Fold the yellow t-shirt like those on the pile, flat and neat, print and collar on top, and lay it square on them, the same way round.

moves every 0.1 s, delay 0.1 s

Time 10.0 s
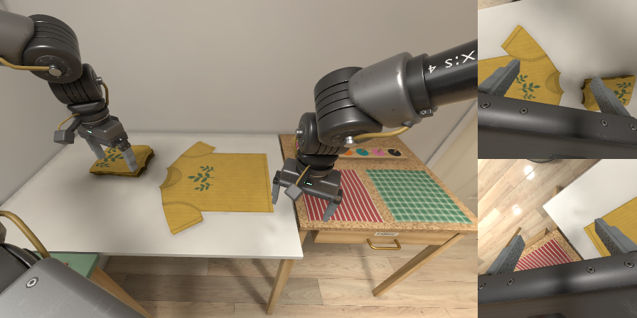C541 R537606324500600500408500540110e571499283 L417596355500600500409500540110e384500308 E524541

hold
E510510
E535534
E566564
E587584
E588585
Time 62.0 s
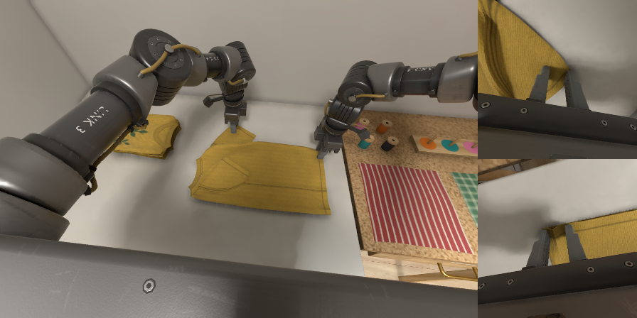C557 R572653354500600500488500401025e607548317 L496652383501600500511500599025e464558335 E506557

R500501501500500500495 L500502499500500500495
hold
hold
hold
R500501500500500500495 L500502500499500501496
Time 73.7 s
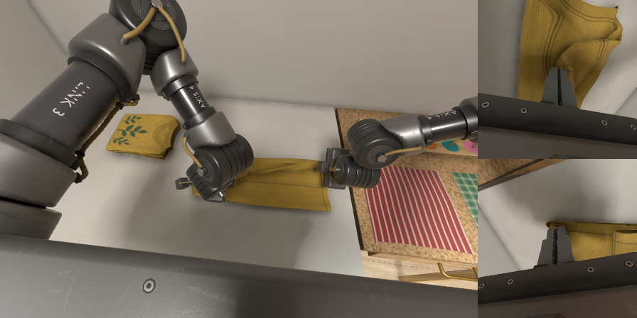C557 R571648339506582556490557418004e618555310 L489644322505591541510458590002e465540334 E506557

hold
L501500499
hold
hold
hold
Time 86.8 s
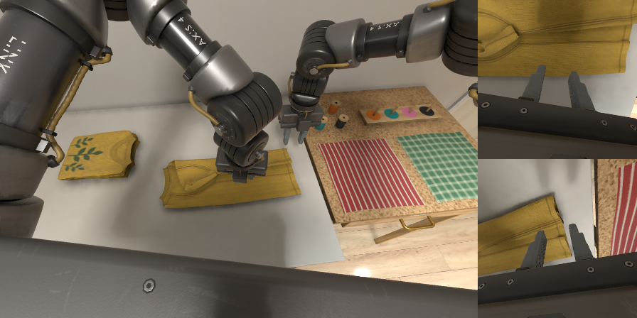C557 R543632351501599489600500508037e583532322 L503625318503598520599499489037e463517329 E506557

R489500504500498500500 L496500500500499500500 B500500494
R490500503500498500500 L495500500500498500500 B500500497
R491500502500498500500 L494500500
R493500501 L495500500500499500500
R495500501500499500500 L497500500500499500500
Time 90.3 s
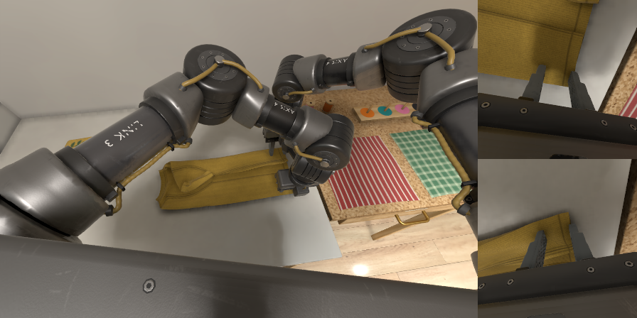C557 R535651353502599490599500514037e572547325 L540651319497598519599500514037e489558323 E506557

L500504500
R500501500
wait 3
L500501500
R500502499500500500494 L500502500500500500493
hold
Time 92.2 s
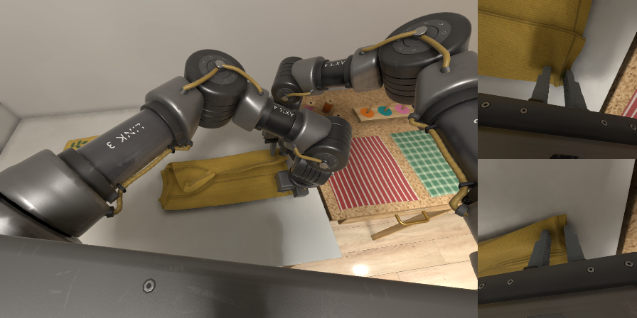C557 R534652353502599490599500515022e571548326 L540652320498598519599500514021e489559323 E506557

hold
hold
L500501501
R500502500500500500495 L500501501500500501495
hold
hold
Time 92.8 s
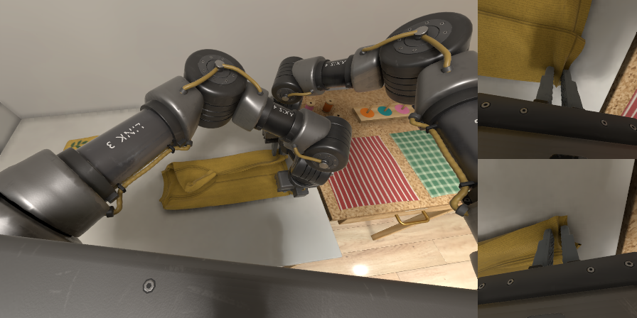C557 R534652353502599490599500515013e572548326 L540652320498598519599500514013e489559323 E506557

hold
R501501500499500500494 L500502500500500500494
R501501499499500500494 L500502500500500500494
hold
R500502500
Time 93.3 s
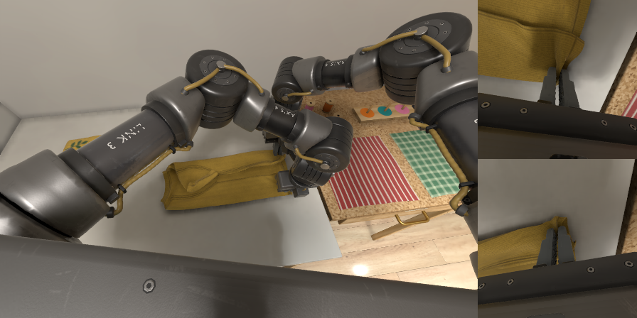C557 R535652353502599490599500515005e572548326 L540652320497598520599500514007e490559323 E506557

hold
hold
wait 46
R501500500 L499500500
R500497500 L499498500
R500493500 L499493500
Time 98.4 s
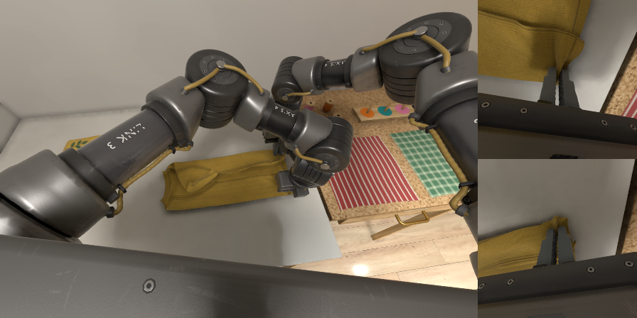C557 R534652353502599489599500515005e571548326 L540651319497598520599500514007e490559323 E506557

R499489499500501500495 L498489500e498486502
R498485499 L497485500e499480502
R496483499 L496484499e498480502
R495483499 L495483499e497479503
R494482500 L494483499e498476501
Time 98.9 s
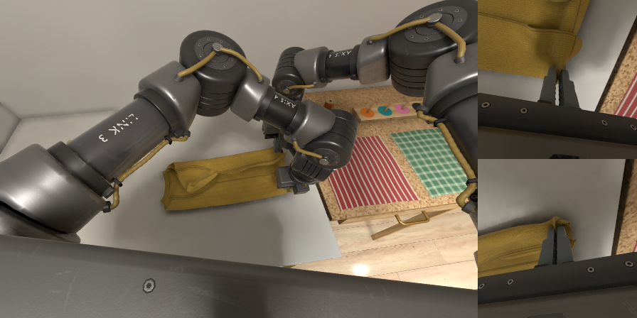C557 R533645353501599490599500514003e572544325 L538645319497598519599500514007e489553323 E506557

R492484499 L492484499499500500500e494480503
R491483499 L491483499e492482504
R491486498 L491486499e493484503
R492488499 L492488499e496485501
R494493499 L494493499e499487499
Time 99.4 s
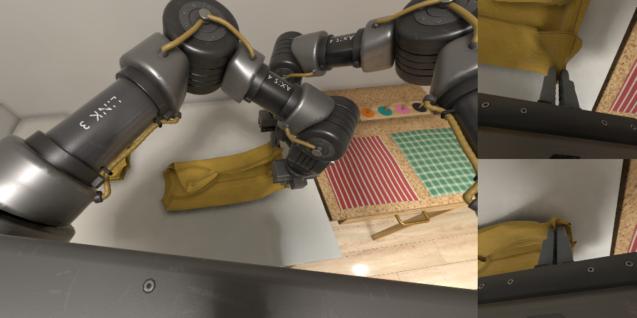C557 R530637352502599489599500514003e571538325 L534637319497598519599500514007e486542325 E506557

R496495499 L497495499e498489500
L498498499e500493499
R499499500 Le501498499
hold
hold
hold
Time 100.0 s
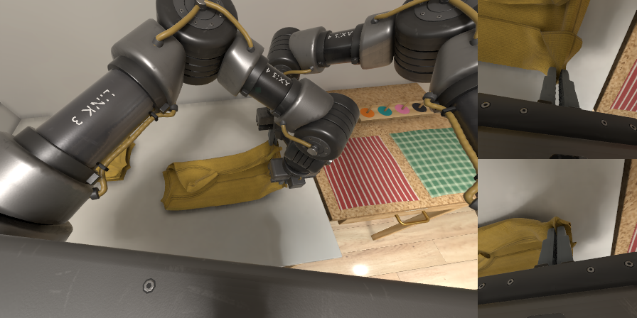C557 R528635352502599489599500514003e569537325 L533636318497598519599500514007e486538324 E506557

R499498500 L499498500
R497496499 L497495500
R493492499 L493491499
R489488498 L490488498
R485483498 L486484498
R482480497 L482481497e486477503
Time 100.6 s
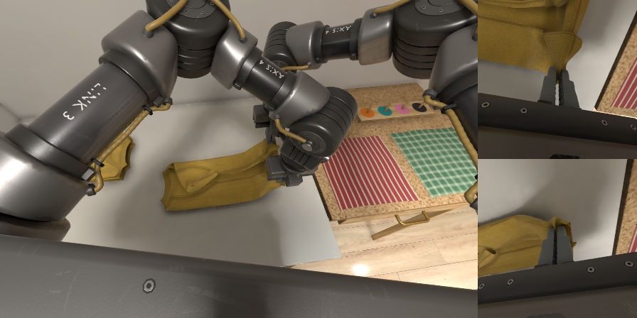C557 R525632352501599489599500514003e568535324 L530632318497598519599500514007e483536325 E506557

R479479497 L478479497e485470501
R476478496 L475478496e482471501
R474478496 L473478496
R472480496 L472479496
R471481496 L471482496
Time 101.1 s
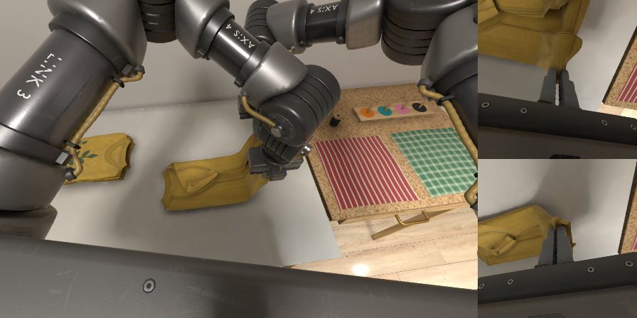C557 R513621350502599489599500514003e560529323 L518621316498598519599500514007e474523327 E506557

R471483496 L470484496e478478500
R470486496 L471486496e480474496
R472489496 L473488495e481478497
R475492496 L475491496e481487500
R479494497 L478494497e483492501
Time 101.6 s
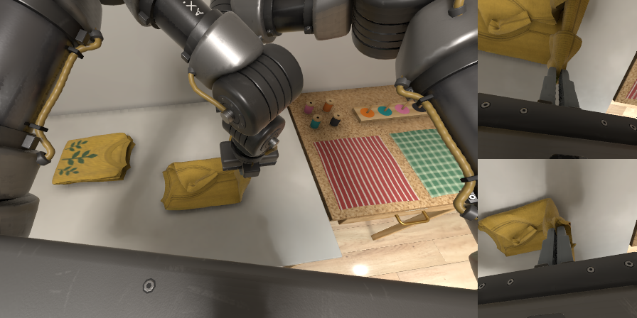C557 R499614348502599489599500514003e547525320 L504614314498598519599500514007e463512327 E506557

R483496498 L482496498
R486497498 L486497498
R490497498 L491498498
R494498499 L495499499
L498499500
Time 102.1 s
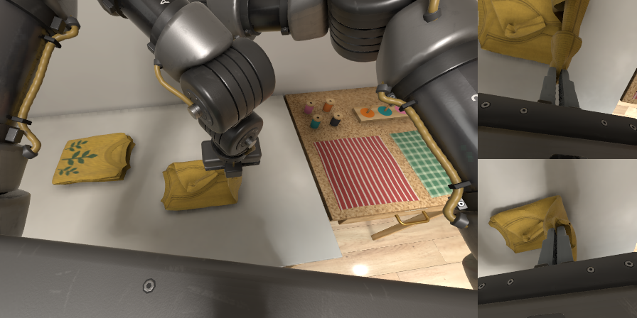C557 R491612347502599489599500514003e539525318 L496612313498598519599500514007e456509328 E506557

hold
L500500500
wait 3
R502500500 L502500500 B500500501
B500500504
R502500500 L502500499 B500500506
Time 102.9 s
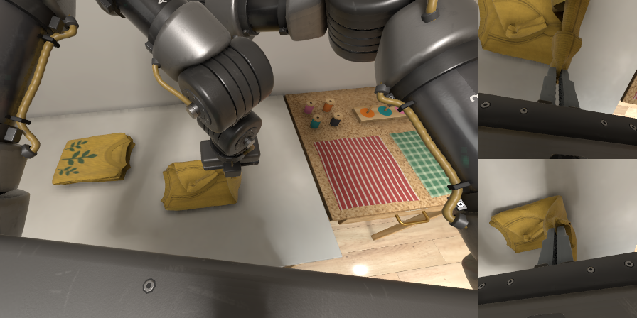C557 R491612347502599489599500514003e539525318 L496612313497598519599500514007e456509328 E506557

R502500500500501500500 L502500499500501500500 B500500508
R504500500 L503500500 B500500510
R507500500500501500500 L504500500500502500500 B500500512
R509499500500502500500 L506500500 B500500513
R511499500500503500500 L508499500500502500500 B500500514
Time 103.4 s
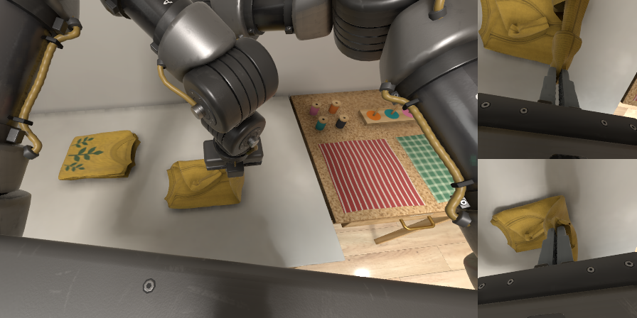C557 R493612347501599489599500513003e541524318 L497612313498598519599500512007e457510327 E506557

R512500500500503500500 L509499500500503500500 B500500516
R514500501500503500500 L510500500500503500500 B500500518
R514500500500503500500 L511500500500503500500 B500500519
R516500500500504500500 L512500499500504499500 B500500520
R518500499500504500500 L513499499501504499500 B500500521
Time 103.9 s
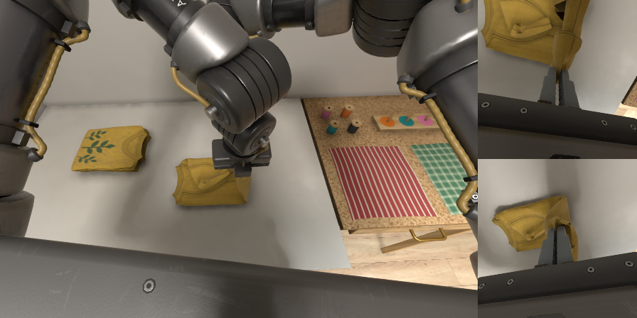C557 R500612347501599489600500507003e548524320 L502612313498598519600500508007e460510327 E506557

R519500499500504500500 L514500499500504500500 B500500522
R519500499500504500500 L514500499500504500500 B500500522
R520500499500504500500 L515500499500505500500 B500500523
R521500498500505500500 L515500498500505500500 B500500524
R522500497500505500500 L515500498500505500500 B500500524
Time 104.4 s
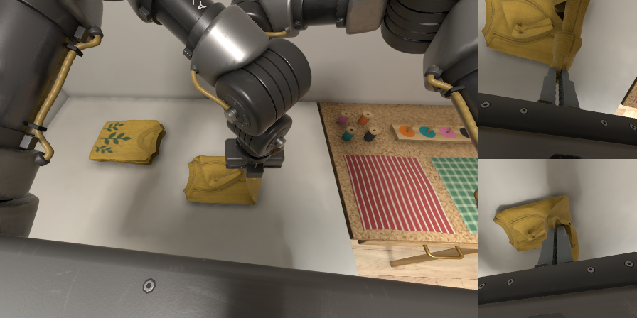C557 R509612347500599490600500500003e559524322 L509612313500598519600500500007e465511326 E506557

R522499497500505500500e523495499 L516500497500505500500 B500500524
R522499497500505500500 L517499497500505500500 B500500524
R522499497500505500500 L516499497500505500500 B500500524
R522500496500505500500 L516500497500505499500 B500500524
R522500496500505500500 L516500496500505499500 B500500523
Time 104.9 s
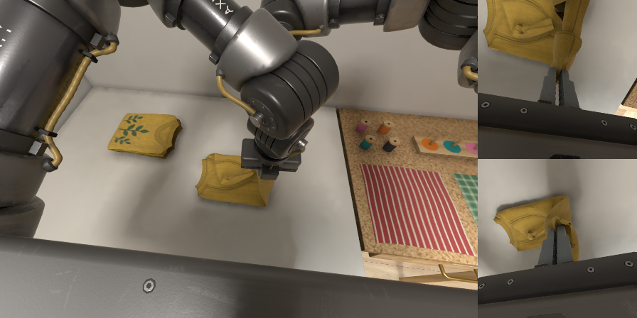C557 R520612345499599490600500491003e571522321 L517612312501598519600500491007e471512324 E506557

R522500495500505500500 L516500496500505500500e513498493 B500500522
R522500495500505500500 L516500495500505500500 B500500521
R521500495500505500500 L515500495500505500500 B500500520
R520500495500505500500 L514500495500505500500 B500500520
R518500495499504500500 L513500496500504500500 B500500519
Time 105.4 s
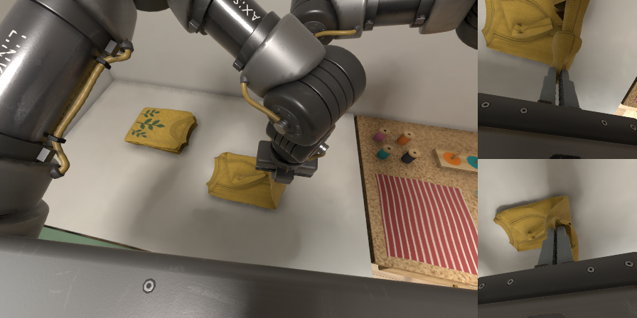C557 R531612343498599490598500482003e583523320 L525612310503598519598500482007e477512321 E506557

R517500495499504500500 L513499496500504500500 B500500517
R516499495500504499500 L512499496500504500500 B500500515
R516499494500504499500 L512500496500504500500 B500500514
R515500495500503500500 L510500496500503499500 B500500513
R513500495500503500500 L509500496500503499500 B500500510
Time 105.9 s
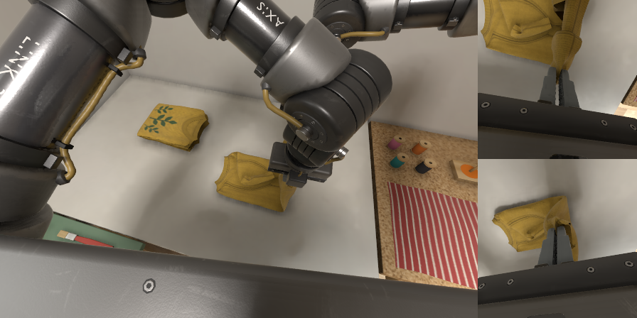C557 R540612341498599490597500475003e592523318 L532612308504598518597500475007e482513319 E506557

R511500496500503500500 L508500497500503500500 B500500508
R509500496500502500500 L507500497 B500500507
R508500497500502500500 L506500497500502500500 B500500505
R506500498 L504500498 B500500503
R505499498500501500500 L504500498
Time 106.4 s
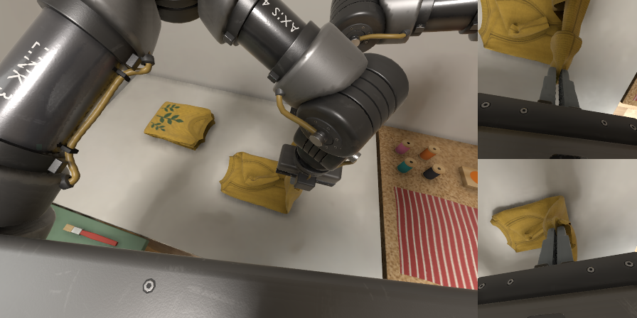C557 R545612339497599490596500471003e598523316 L535612306505598518596500471007e484513317 E506557

R504499498500501500500 L503499499500501500500
R503500499 L502499499
R502500499
L500500499
hold
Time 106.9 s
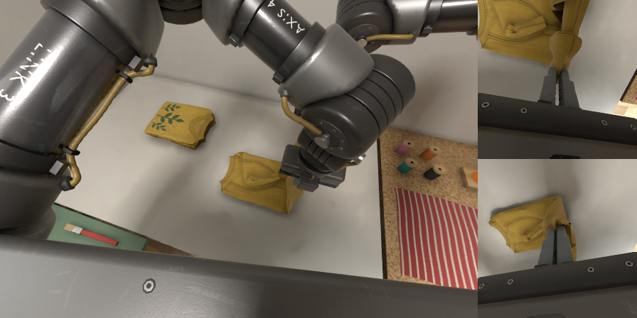C557 R547612338497599490595500470003e600523315 L537612306506598518595500470007e485513317 E506557

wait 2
R498500500 L498500500
R496501501e494496501 L496501501
R493502502e489493502 L493502502500500499500
R489502504500500499500e485493503 L489502503
R485504505e480498506 L485504505500500498500
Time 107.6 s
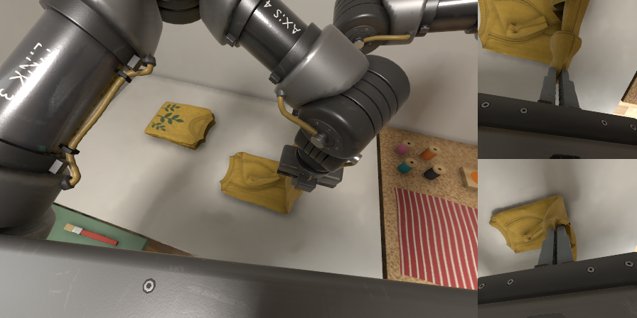C557 R546612338497599490595500470003e597522316 L535612306506598518595500470007e484513317 E506557

R482506505500500498500 L482506506
R478508507499500498500 L478508507499500498500
R475510508499500498500 L476510507499501498500
R474512509500500498500 L474512509499501498500
R473513508500500497500 L473514509499500498500
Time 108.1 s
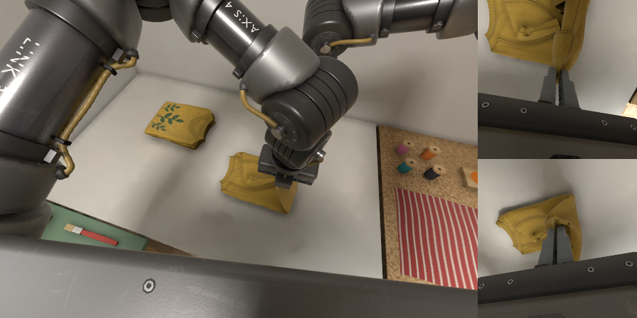C557 R536616341500599488595496470003e585523320 L526616309509598517595496469007e475515324 E506557

R473516508 L474516508499500497500
R474518508500500498500 L474517508
R475520508500500498500 L475519508499500498500
R476520508499500497500 L476521508499500498500
R477521507 L476522507499500497500
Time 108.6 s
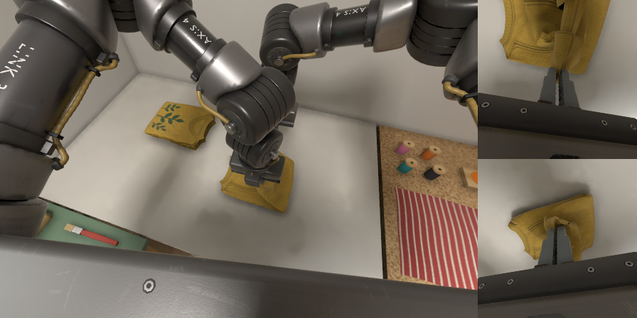C557 R523624345504599488595492470003e568530323 L513624313513598516595492469007e462523331 E506557

R477522507500500498500 L477522507e474519511
R480522506500500498500 L479521506500500498500e476519509
R482521506500500498500 L482521505500501498500e476520508
R485519505500500498500 L485519505499501498500e479520506
R486518505500500498500 L487518504499500498500
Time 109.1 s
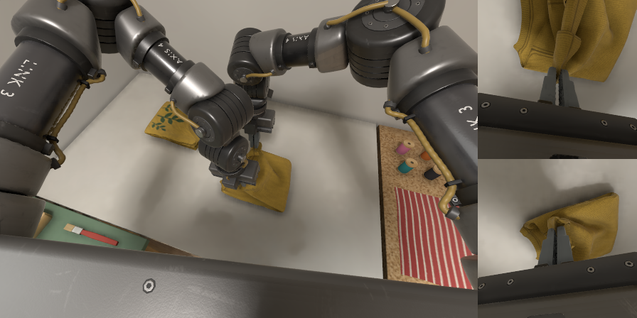C557 R513635349508599486595488470003e551539324 L502635317517597515594488468006e449533337 E506557

R488516504 L489516504
R491514503 L490515503
R493512502 L493512502
R495510501 L495509502
R497507501 L496507501
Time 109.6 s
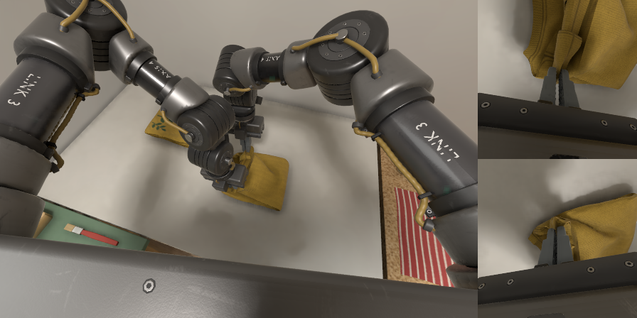C557 R507643351510599486595486470003e541547322 L497643318519597514594486469006e441542339 E506557

R498504501 L498504500
hold
L500500500
R500500500
hold
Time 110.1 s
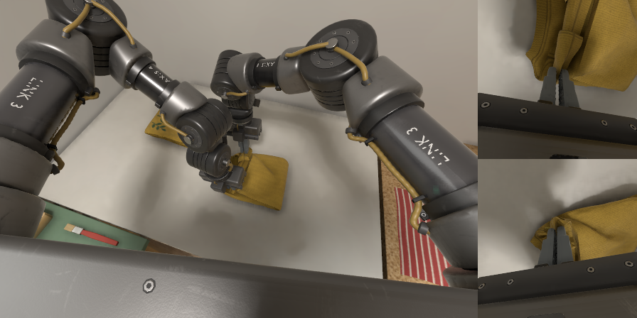C557 R506645351510599486595487470003e539549322 L496645319519597514594486469006e440544339 E506557

hold
R501498499 L501498499
R503496499 L503496499500500501500
R505494498500500501500 L505494498501500502500
R507494498500500502500 L507494498501500503500
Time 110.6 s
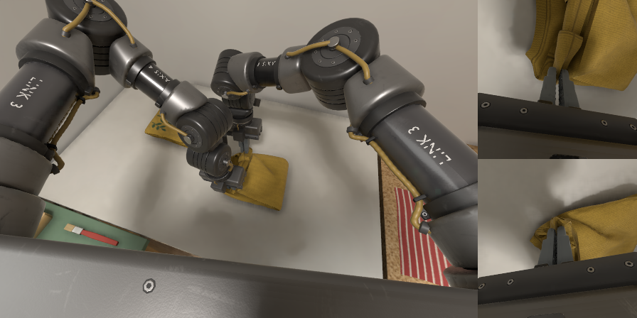C557 R506645351510599486595486470003e540548322 L496645319519597514594486469006e441543339 E506557

R508496498501500503500 L508496497501500503500
R508498498501500504500 L508499497501500503500
R508502498501500504500 L507502498501499503500
R507504498501500504500 L507503498501499503500
R505505498 L505504498501500503500
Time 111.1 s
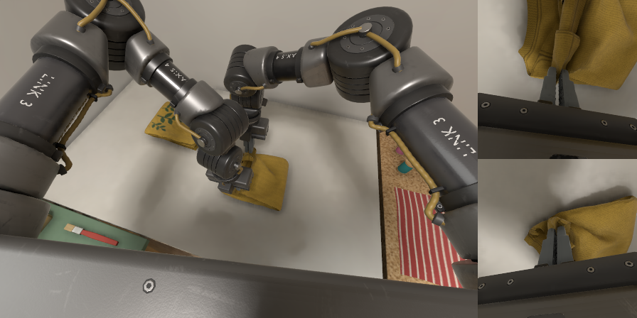C557 R510643350504599488595492470003e550546324 L499643318514598516595492469006e450540338 E506557

R503503498 L503504499
R501502499500500501500
hold
hold
hold
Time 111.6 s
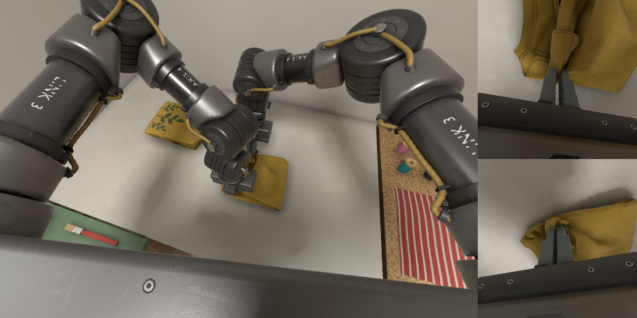C557 R511645349502599488595495470003e555547325 L501645317511598517595494469006e455541337 E506557

hold
hold
R500499500501500500510 L500499499500500501506
R501499500501500501523 L501499499500500501519
R502498499 L502498499501500502500
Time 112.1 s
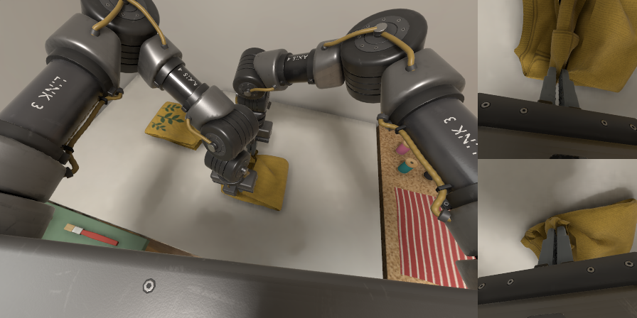C557 R511645349501599489595495470006e555547325 L501645317511598516595495469011e455541337 E506557

R502498499500501502526 L502498500501500502521
R502498499
R502499500500500501513 L501499500500499501513
R501499500501500501500 L501499499500499501500
R501498500501500502513 L502498499501500502513
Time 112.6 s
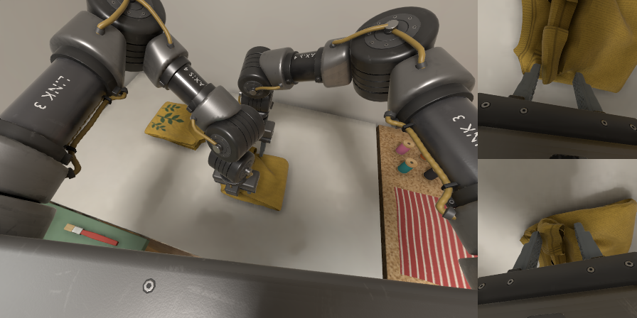C557 R512644349499599489595498470052e558546325 L502644317508598517595498469052e458540336 E506557

R502498499 L502498499
R502498499 L502498499
R500499499500500501500 L500499500500500501500
hold
hold
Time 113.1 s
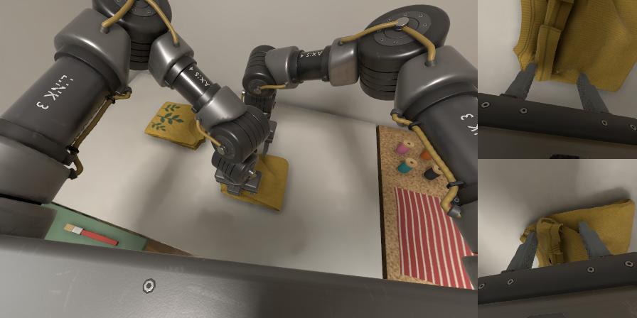C557 R513643349497599490595500470065e561545325 L502643317506598518595500469065e460539335 E506557

hold
R501500500
hold
hold
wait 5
R500500500501500501500 L500500500500499501500
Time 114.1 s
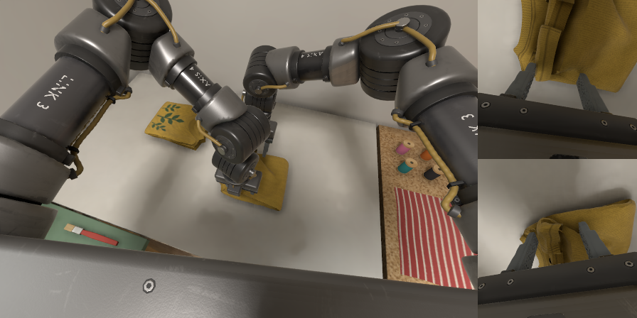C557 R513643349497599490595500470065e561546325 L502643317506598518595500469065e461539335 E506557

R499500500501500502497 L500501500501499502497
R499501500501500504500 L499501500502500504500
R498501501502501506500 L498501500502500506496
R497501501502501507500 L496500501502499507500
R495500502502500507500 L495500502502499507500
